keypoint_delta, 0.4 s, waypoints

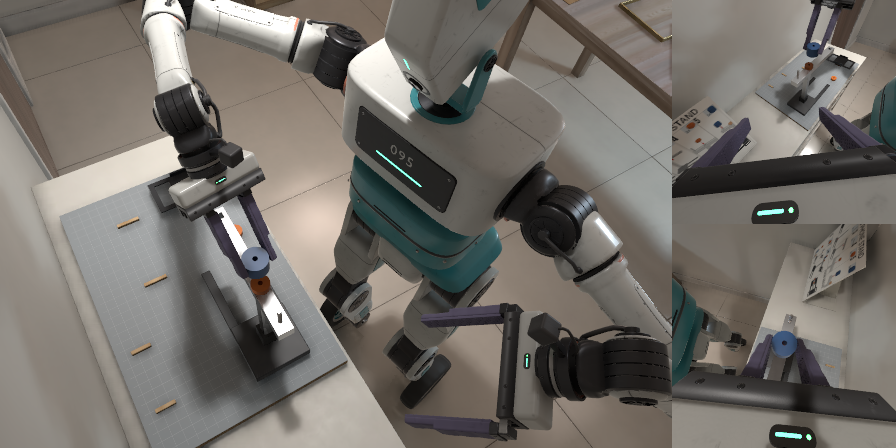R -84 768 420, 37 80 -46, -78 0 -63, 43. L 163 716 233, -71 67 20, 23 -5 97, 128. Base. Camera 1095, 5 84 54, 100 -6 0

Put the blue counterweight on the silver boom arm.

R534496443489500491508500507 L500500500 B500500500
